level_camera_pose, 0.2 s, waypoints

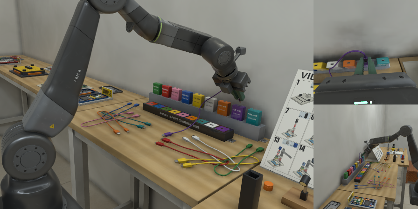R 303 248 937, 52 71 48, 68 0 -74, 11. Base. Camera 385, 1 29 96, 100 -4 0
R576562484552571548568500426011 B500500500

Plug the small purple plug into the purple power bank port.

R576564484552571548568500426000
